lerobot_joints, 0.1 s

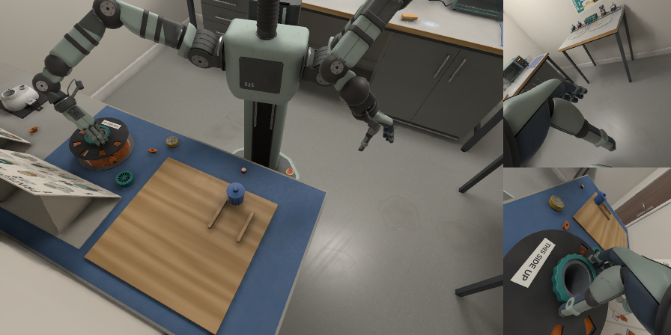R joints 161 59 -26 75 10 -70 -124, 379 -534 906, -1 1 -100, 40 92 0, 81, tips 13 -9 104, 17 86 105, 3 85 105, -11 82 102. L joints 170 21 20 132 82 -34 92, 330 378 1041, 25 16 -96, 54 -84 0, 81, tips 13 10 103, 18 -89 104, 3 -89 105, -11 -90 102. Torso joints 662. Base. Camera 900 116 1631, -57 -10 -82, -20 98 2
{"right_j1.pos": 161.4, "right_j2.pos": 59.0, "right_j3.pos": -26.1, "right_j4.pos": 75.5, "right_j5.pos": 9.5, "right_j6.pos": -70.0, "right_j7.pos": -123.6, "right_grip.pos": 100, "right_thumb_x.pos": 12.8, "right_thumb_y.pos": -8.8, "right_thumb_z.pos": 103.6, "right_index_x.pos": 17.5, "right_index_y.pos": 86.4, "right_index_z.pos": 105.1, "right_middle_x.pos": 3.5, "right_middle_y.pos": 85.3, "right_middle_z.pos": 105.1, "right_ring_x.pos": -10.6, "right_ring_y.pos": 82.3, "right_ring_z.pos": 101.9, "left_j1.pos": 170.0, "left_j2.pos": 20.7, "left_j3.pos": 20.0, "left_j4.pos": 131.6, "left_j5.pos": 81.9, "left_j6.pos": -34.3, "left_j7.pos": 91.9, "left_grip.pos": 100, "left_thumb_x.pos": 12.6, "left_thumb_y.pos": 10.3, "left_thumb_z.pos": 103.3, "left_index_x.pos": 17.8, "left_index_y.pos": -89.0, "left_index_z.pos": 104.3, "left_middle_x.pos": 3.3, "left_middle_y.pos": -89.5, "left_middle_z.pos": 105.3, "left_ring_x.pos": -10.6, "left_ring_y.pos": -90.1, "left_ring_z.pos": 102.1, "t1.pos": 661.6, "forward.pos": 0.0, "left.pos": 0.0, "turn_left.pos": 0.0}

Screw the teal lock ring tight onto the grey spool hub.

{"right_j1.pos": 167.8, "right_j2.pos": 60.7, "right_j3.pos": -28.9, "right_j4.pos": 78.8, "right_j5.pos": 12.4, "right_j6.pos": -64.1, "right_j7.pos": -119.2, "right_grip.pos": 79, "right_thumb_x.pos": 13.8, "right_thumb_y.pos": 30.2, "right_thumb_z.pos": 104.6, "right_index_x.pos": 17.4, "right_index_y.pos": 62.4, "right_index_z.pos": 107.1, "right_middle_x.pos": 3.5, "right_middle_y.pos": 73.3, "right_middle_z.pos": 105.0, "right_ring_x.pos": -10.6, "right_ring_y.pos": 80.1, "right_ring_z.pos": 102.2, "left_j1.pos": 170.0, "left_j2.pos": 20.6, "left_j3.pos": 20.2, "left_j4.pos": 131.7, "left_j5.pos": 82.0, "left_j6.pos": -34.5, "left_j7.pos": 92.0, "left_grip.pos": 100, "left_thumb_x.pos": 12.6, "left_thumb_y.pos": 10.3, "left_thumb_z.pos": 103.3, "left_index_x.pos": 17.8, "left_index_y.pos": -89.0, "left_index_z.pos": 104.3, "left_middle_x.pos": 3.3, "left_middle_y.pos": -89.5, "left_middle_z.pos": 105.3, "left_ring_x.pos": -10.6, "left_ring_y.pos": -90.1, "left_ring_z.pos": 102.1, "t1.pos": 661.5, "forward.pos": 0.0, "left.pos": 0.1, "turn_left.pos": 0.0}
